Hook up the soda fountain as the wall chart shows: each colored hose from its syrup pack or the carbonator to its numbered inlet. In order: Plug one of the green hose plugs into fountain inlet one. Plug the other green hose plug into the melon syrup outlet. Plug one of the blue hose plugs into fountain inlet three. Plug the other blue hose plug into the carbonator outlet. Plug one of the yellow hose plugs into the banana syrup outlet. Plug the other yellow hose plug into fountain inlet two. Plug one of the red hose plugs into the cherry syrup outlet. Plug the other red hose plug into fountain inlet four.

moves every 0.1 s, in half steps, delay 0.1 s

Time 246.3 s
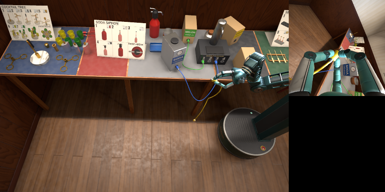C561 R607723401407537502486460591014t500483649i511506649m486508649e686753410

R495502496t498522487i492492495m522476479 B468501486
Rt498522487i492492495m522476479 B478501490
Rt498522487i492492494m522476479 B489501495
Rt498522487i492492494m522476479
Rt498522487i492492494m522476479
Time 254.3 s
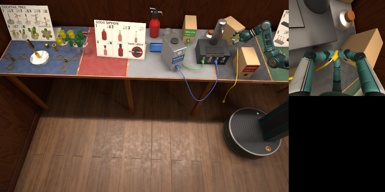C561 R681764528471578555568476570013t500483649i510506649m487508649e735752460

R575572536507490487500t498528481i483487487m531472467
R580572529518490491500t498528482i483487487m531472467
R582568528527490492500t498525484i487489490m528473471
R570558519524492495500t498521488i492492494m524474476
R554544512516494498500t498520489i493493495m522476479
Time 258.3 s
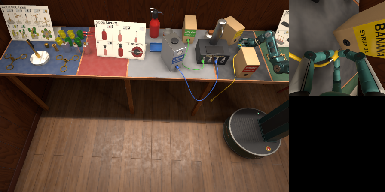C561 R709790539474571565556456570013t500483649i510506649m487508648e751763454

Rt498528481i483486485m529472470
Rt498528481i483486485m529472470
Rt498528481i483486485m529472470
Rt498528481i483486485m529472470
Rt498528481i483486485m529472470
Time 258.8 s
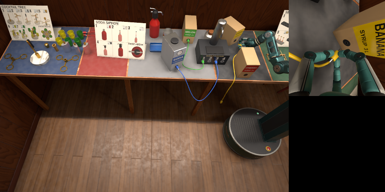C561 R709790539474571565556456570013t500483649i510506649m487508648e751763454

Rt498528481i483486485m529472470
Rt498528481i483486485m529472471
Rt498528481i483486485m529472471
Rt498528481i483485485m529472471
Rt498528481i483485485m529472471
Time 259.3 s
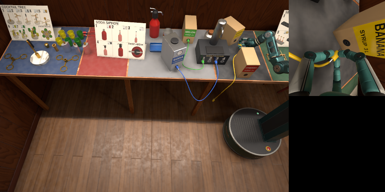C561 R709790539474571565556456570013t500483649i510506649m487508648e751763454

Rt498528481i483485485m529472471
Rt498528481i483485485m529472471
Rt498528481i483485485m529472471
Rt498528481i483485485m529472471
Rt498528481i483485485m529472471
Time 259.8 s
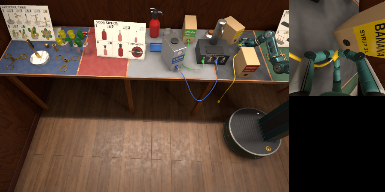C561 R709790539474571565556456570013t500483649i510506649m487508648e751763454

Rt498528481i483485485m529472471
Rt498528481i483485485m529472471
Rt498528481i483485485m529472471
Rt498528481i483485485m529472471
Rt498528481i483485485m529472471
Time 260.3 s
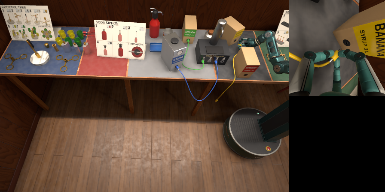C561 R709790539474571565556456570013t500483649i510506649m487508648e751763454

Rt498528481i483485485m529472471
Rt498528481i483485484m529472471
Rt498528481i483485484m529472471
R496500508503498498500t498528481i483485484m529472471
R491500517506494495500t498528481i483485484m529472471
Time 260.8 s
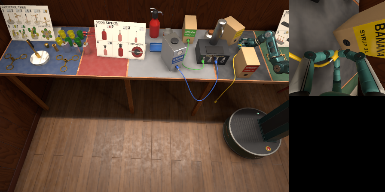C561 R709790540474571566556456570013t500483649i510506649m487508648e751763454

R487498525508492494500t498528481i483485484m529472471
R488500527508492494500t498529480i483485484m529472471
R489498521t498529480i483485484m529472471
R491498514t498528481i483485484m529472471
R494498509t498528482i483485485m528472472
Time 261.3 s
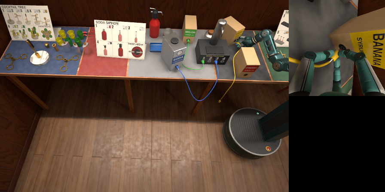C561 R705790545473568568550450570013t500483649i510506649m487508648e749760458

R496500508t498528481i483485484m529472471
R498500507t498529480i483485484m529472471
R500502507t498529480i483484484m529472471
R500500507t498528481i483484484m528472472
R499498506t498528481i483484484m528473472
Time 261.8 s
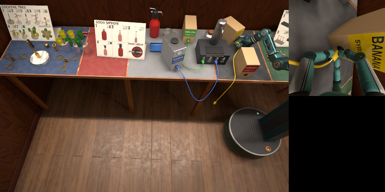C561 R705790547473568568550450570013t500483649i510506649m487508648e748758459

R498498504t498528481i483484484m528472472
R496498505t498528481i483484484m529472471
R496498505t498528482i483484485m529472471
R497498502503498500500t498528481i483484484m528473472
R497498502t498528481i483484484m528473472
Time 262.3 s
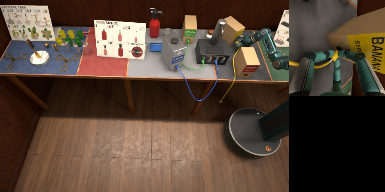C561 R704790548473569568550450570013t500483649i510506649m487508648e748757460

Rt498528481i483484484m529473472
Rt498528481i483484484m529472471
Rt498528481i483484484m528473472
Rt498528481i483484484m528473472
R498498504498500504500t498528481i483484484m528473472
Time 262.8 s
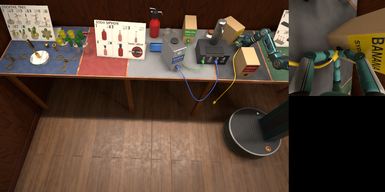C561 R704790548473568568550449570013t500483649i510506649m487508648e748757460

R499498506492500516500t498528481i483484484m529473472
R499498508486498528500t498528481i483484484m529473472
R500498510483498533500t498528481i483484484m528473472
R501498512481498535500t498528481i483484484m528473472
R500500513481500535500t498528481i483484484m529473472
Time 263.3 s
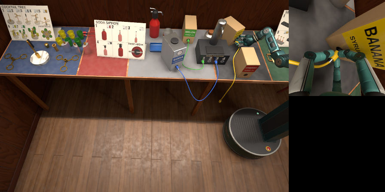C561 R704790549460569561558468575013t500483649i510506649m487508648e751755463

R497500512486500528500t498529480i483484484m528473473
R496500508499500506500t498529480i483484484m529472472
R493498508511498482500t498529480i483484484m529472472
R489498506519498468500t498529480i483484484m529472471
R489498506520500470500t498529480i483484484m529472471
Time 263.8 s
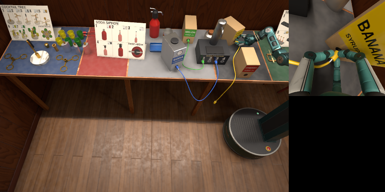C561 R704790549457568559559473576013t500483649i510506649m487508649e753753465

R489500506511500482500t498529481i483484484m529472471
Rt498528481i483484484m529472471
Rt498528481i483484484m529472471
Rt498529481i483484484m529472471
Rt498529480i483484484m529472471
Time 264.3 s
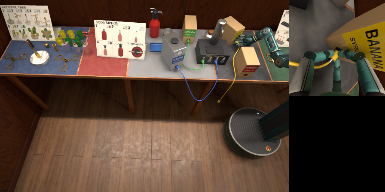C561 R704790549464569563556461573013t500483649i510506649m487508649e750755463

Rt498529481i483484484m529472471
Rt498528481i483484484m529472471
Rt498528481i483484484m529472471
R495498506500500497500t498529480i483484483m529472471
R495498504502500496500t498529480i483484484m529472471
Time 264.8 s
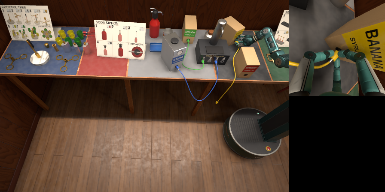C561 R704790549464569563556461573013t500483649i510506649m487508649e750755463

R497496502504498495500t498522487i489487489m520476482
R497496502502498496500t498516492i492491493m516483488
R497494500t499508496i497495496m508492495
R501492494t500501500i500500499m501500500
R506490488502500509500t500500499i501500500
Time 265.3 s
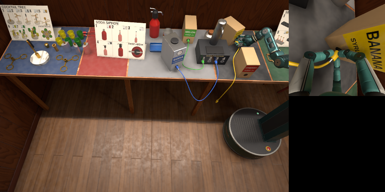C561 R704790549466569564555459573015t500482650i511506649m486508649e750756462

R514490482505502524500t500501499m501499499
R519494478507504532500
R520492477507504535500
R517492479507504535500t500500501i503502501m498501501
R515494481508504534500t500498502i507504502m496502502
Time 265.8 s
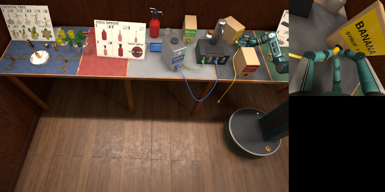C561 R707787544453556569565470569014t500482649i511506649m487508649e756764455

R509496486507502525500t500496502i508504502m495503503
R504498492503500513500t500496502i506504502m495503503
hold
Ri502501501
R500500500
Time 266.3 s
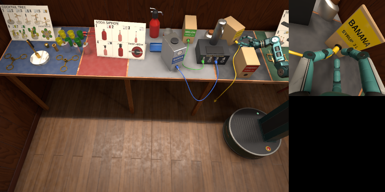C561 R709786542446546571570478568028t500477652i519511652m481511652e760769449

hold
hold
hold
hold
Rt500499500
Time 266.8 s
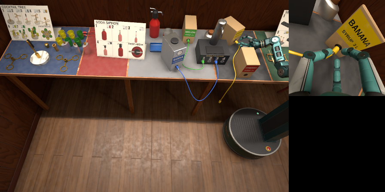C561 R709786542446546571570478568029t500477652i520511652m480511652e760769449

hold
R500502500
R492512506503502500500t500503499i496498499m505497498
R485524514504502502500t500501500i500500501m500500501
R483524518t500503499i496498498m504497498
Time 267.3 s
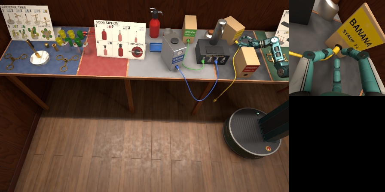C561 R708787543447545572571477567026t500478652i518511652m482510652e760769449

R486514518t500500501i501501501m498501501
R491504514
R494502509m498501501
hold
hold
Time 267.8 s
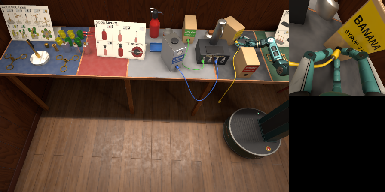C561 R705790547446544572571477567027t500478652i519511653m481511652e758767452

Rt500502500i498499500m502499500
Rt500503499i495497498m504498498
Rt500513494i483490491m516491491
Rt500502499i497498499m502499499
Rt500510496i491495495m511494495
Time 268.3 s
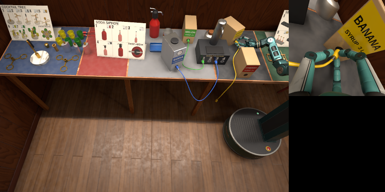C561 R705790547447544572571477567014t500482651i509505648m485508650e758767452

Rt500518491i485491490m521488487
Rt500521488i480488485m525485483
Rt500528482i473485477m533481473
Rt500524485i478487482m529483478
Rt500523487i479488484m528484480
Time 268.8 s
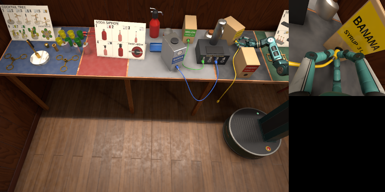C561 R705790547447544572571477566011t500483651i507504648m486508650e758767452

Rt500526484i476486480m531482475
Rt500529481i473485476m534480470
Rt500530480i472484474m536479468
hold
hold
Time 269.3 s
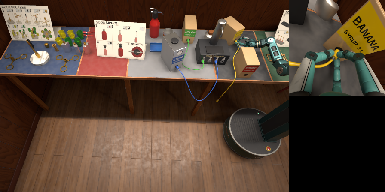C561 R705790547447543573571477566011t500483651i507504648m486508650e758767452

hold
R501502504500492503500
R502502509499488508500
R500504513493490518500
R496506518485496527500
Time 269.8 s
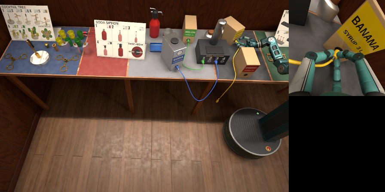C561 R705790547441541570569480570011t500483651i507504647m486508650e759765454

R495506519481498532500
R493506520482500529500
R489506521495500506500i473485476m535479469
R485506519511500482500
R483504518517500469500i473484475
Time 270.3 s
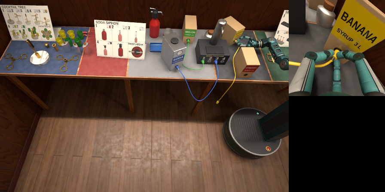C561 R705790549433537565569498572010t500483650i506504647m486508650e761760460

R485504514517502469500
R490502507510502480500
R494502505
R495502506500500497500
hold
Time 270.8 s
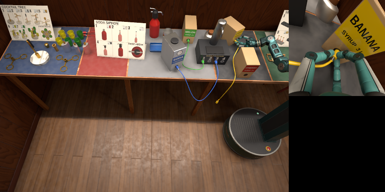C561 R704790549441541569568480570010t500483650i506504647m486508650e759762457

hold
hold
hold
R497500502
R499498498
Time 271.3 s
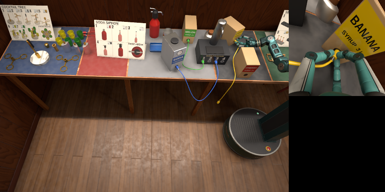C561 R704790549441541569568480570010t500483650i506504647m486508650e759762457

R500498497
Rt500528482i475485477m534481471
Rt500525485i478487481m531482476
R498500501t500517491i485491489m522487486
Rt500506497i495497497m508495496
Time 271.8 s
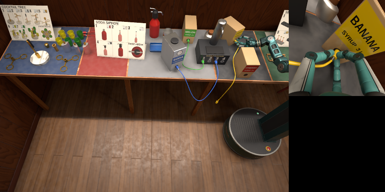C561 R704790549441541569568479570010t500483651i506504647m486508650e759763456

Rt500499500i501500500m501500500
R500500497i501501500m499500500
R506498491i501500500m501500499
R513494480t500501499i501500500m501500499
R517488469t500498499i503501500m499501499
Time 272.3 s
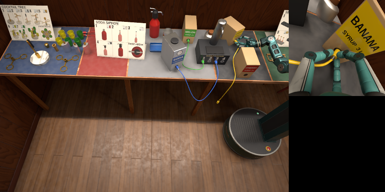C561 R705789548441542569568479570014t500481651i507504647m484509651e759764455

R521474461t500498500
R522466460t500497501i508505503m497502501
R517474472t500497501i509505504m497502501
R507488490t500497501i509505504m497502501
Rt500498501i506504503m497501501
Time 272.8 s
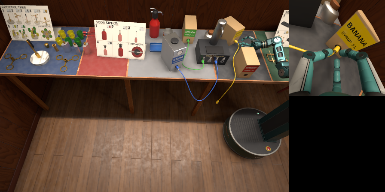C561 R710783540441542569568479570025t500478651i516509650m481511651e762770448

Rm498501501
R500500500
hold
Ri501501500
R497500500t500502500i498499500m502499500
R491498502494500495500t500508500i493496500m507496500
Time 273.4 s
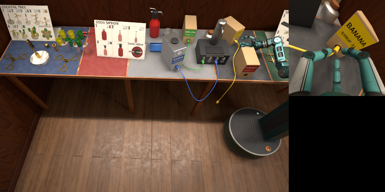C561 R710783540441542569568480570031t500476652i520512652m479512652e762770448

R482496503486502491500t500511500i490494500m510494500
R473494508480504487500t500504499i495497498m505497498
R467496510477504487500t500515493i481489489m519489489
R466498511477504487500t500503501i498499501m502499501
R466500511480504487500t500508497i491495495m510495495
